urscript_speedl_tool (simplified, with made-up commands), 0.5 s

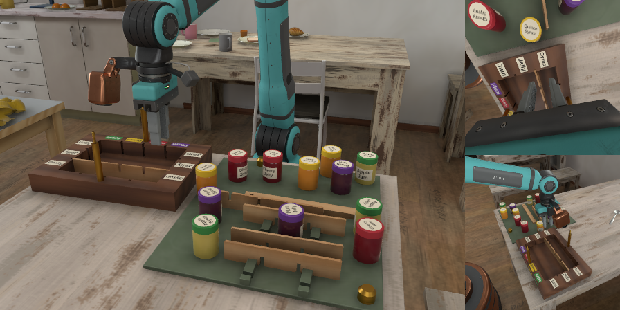R -155 334 824, -1 100 0, -28 0 -96, 26. Camera 467, 0 42 91, 100 1 0

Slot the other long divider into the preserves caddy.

speedl(in_tool([0.240, 0.039, 0.001, 0.01, 0.01, 0.04]), a=5)
rq_move(194)
